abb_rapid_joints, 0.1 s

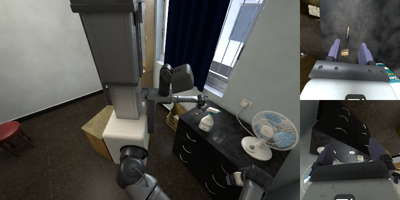R joints 71 35 -67 92 -103 90 -36, 586 -155 1033, 9 19 -98, -100 4 -9, 94. L joints 31 47 -21 76 -145 80 44, 575 550 879, 29 25 -93, 64 -76 0, 50. Torso joints 381. Base. Camera 147 -416 1790, -9 76 -65, 99 10 -1
T_ROB_R: MoveAbsJ [70.9,34.6,-67.3,91.9,-103.2,89.6,-35.7], vmax, fine, tool0;
T_ROB_R: g_MoveTo 94.0;
T_ROB_L: MoveAbsJ [30.6,47.0,-20.9,75.7,-144.7,79.6,43.8], vmax, fine, tool0;
T_ROB_L: g_MoveTo 50.0;
Set_torso [381.2];
Set_base [0.0,0.0,0.0];

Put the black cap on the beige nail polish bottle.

T_ROB_L: MoveAbsJ [30.6,46.9,-21.0,75.2,-144.9,79.3,43.9], vmax, fine, tool0;
Set_base [0.0,-0.1,0.0];
